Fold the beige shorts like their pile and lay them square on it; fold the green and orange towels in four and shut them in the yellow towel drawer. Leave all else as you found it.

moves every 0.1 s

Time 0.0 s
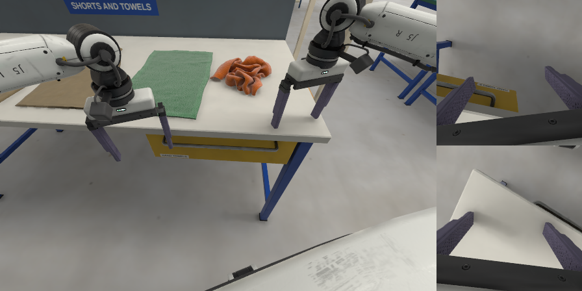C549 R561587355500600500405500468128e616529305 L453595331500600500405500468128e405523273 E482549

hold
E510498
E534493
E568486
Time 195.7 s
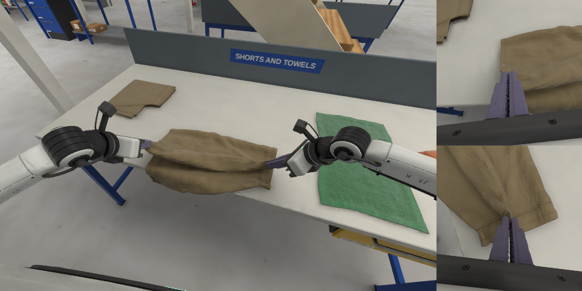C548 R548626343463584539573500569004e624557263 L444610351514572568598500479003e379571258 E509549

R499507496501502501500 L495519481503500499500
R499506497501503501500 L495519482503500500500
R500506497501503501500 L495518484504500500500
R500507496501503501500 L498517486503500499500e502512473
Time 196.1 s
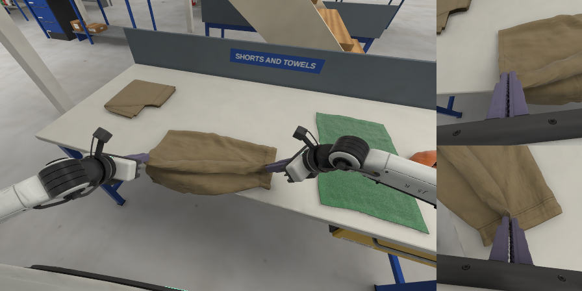C548 R548629341463583542575500566004e625559261 L442618344515568572598501479003e375568248 E509549

R499506497501502501500 L499517488503500499500e521542457
R500506498501502501500 L497517489503500500500e539558444
R500506497501502501500 L495517489503499500500e547553445
R500506498501502501500 L496516490502499500500e545538455
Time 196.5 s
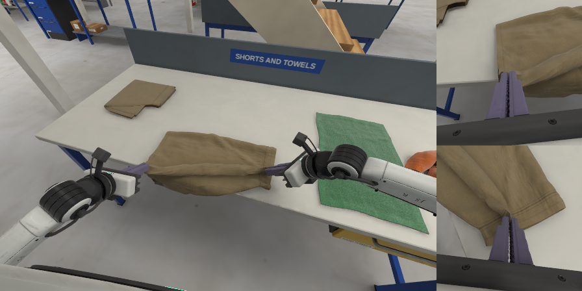C548 R548631340463582545577500564004e625561259 L441626339516565575598500479003e389587228 E509549

R500506498501502501500 L497516491502500500500e538525465
R500505498501502500500 L498515492502500500500e529516472
R500504498501502500500 L498513493502500500500e521510479
L499507496e512504489
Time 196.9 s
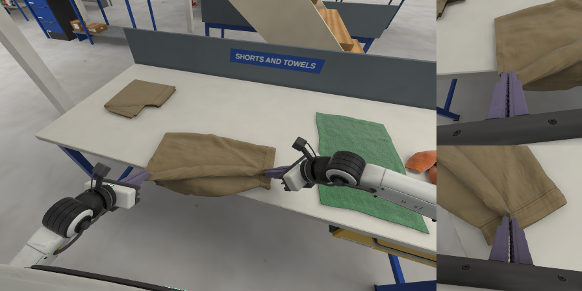C548 R548633339464581547579500562004e626562258 L440631336516563576598501479003e402595215 E509549

R500501500 Le504501497
hold
hold
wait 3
L501500501
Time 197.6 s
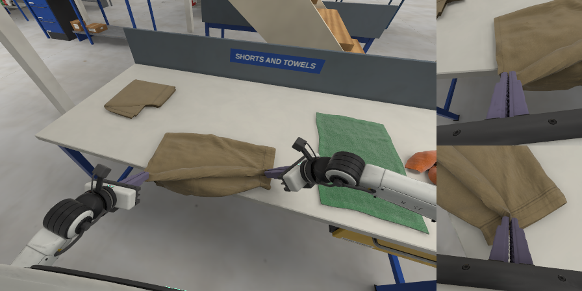C548 R548633339464581547579500562004e625562258 L440631336516563576598501479003e403596214 E509549

hold
L500500500
hold
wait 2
L500504499504500499500e513503488
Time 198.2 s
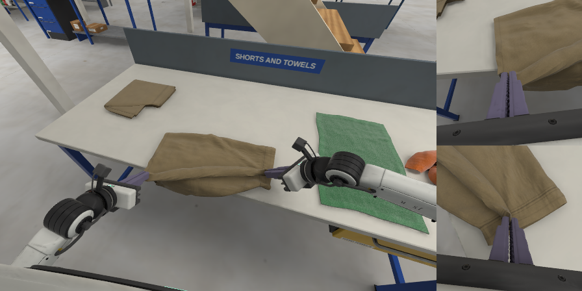C548 R548633339464581547579500562004e625562258 L440631336516563576598501479003e403596214 E509549

L501508499508500498500e522504478
L501511498511500497500e524502475
L500512498513500497500e521500476
L500515498515500497500e516498480
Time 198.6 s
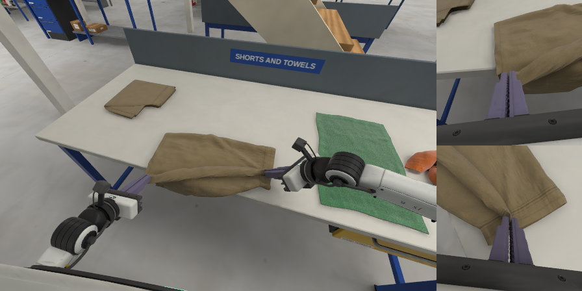C548 R548634339464581547579500562004e625562258 L441636335518550585598500479003e413597205 E509549

L500515497517500496500e509497487
L500514496516500496500
L499513496514500497500
L500510498512500498500
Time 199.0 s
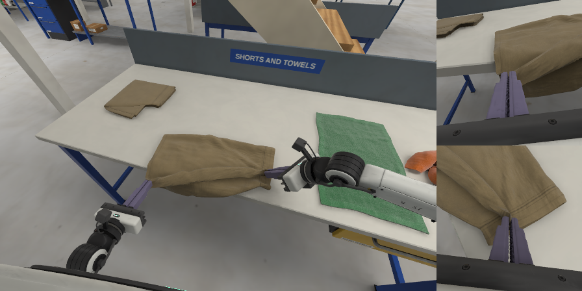C548 R548634339464581547579500562004e625562258 L441642334520528594598500479003e414596202 E509549

L500508498510500498500e490500509
L499504499e491500507
Le496500503
L500500500500500500500
